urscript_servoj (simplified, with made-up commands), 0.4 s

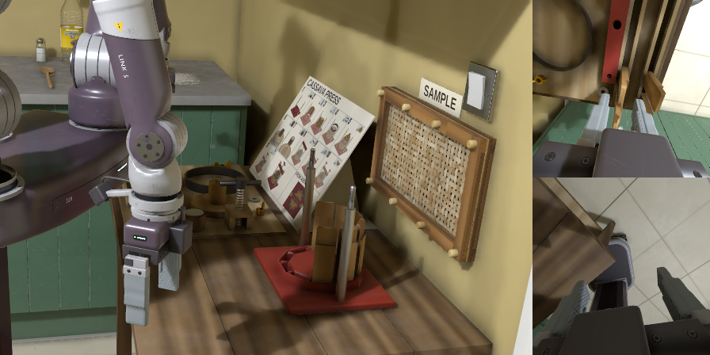R joints -7 2 46 116 0 16 7, 311 -159 143, 0 0 -100, 0 -100 0, 94. L joints 102 35 24 79 0 42 -162, -38 632 161, 0 0 -100, -86 -51 0, 33. Torso joints 755. Base. Camera 653 -962 624, -23 92 -33, 96 26 7
right: servoj([-0.1154, 0.0298, 0.8100, 2.0285, -0.0020, 0.2742, 0.1173])
right: rq_move(0)
left: servoj([1.7889, 0.6111, 0.4103, 1.3818, -0.0003, 0.7381, -2.8265])
left: rq_move(166)
set_torso([0.755])
set_base([0.000, 0.000, 0.0000])

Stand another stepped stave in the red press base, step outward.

left: servoj([1.7907, 0.6221, 0.4265, 1.3859, 0.0007, 0.6954, -2.8294])
set_base([0.000, 0.000, -0.0007])
